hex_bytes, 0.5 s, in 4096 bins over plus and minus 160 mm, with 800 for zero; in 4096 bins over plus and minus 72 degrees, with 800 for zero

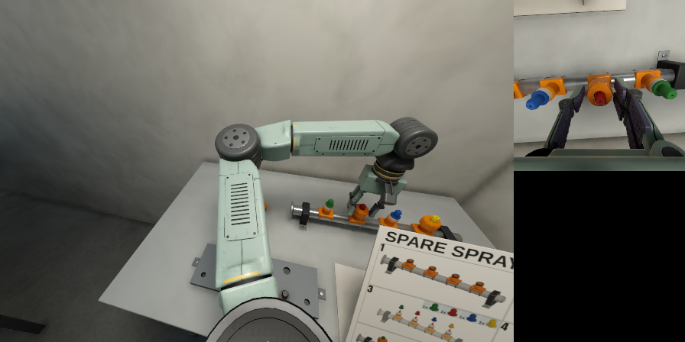R 320 428 322, 0 100 0, -95 0 31, 48. Base. Camera 533, 0 65 76, 100 0 0

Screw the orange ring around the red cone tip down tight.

7FE7F88097FE8041A698B800800800
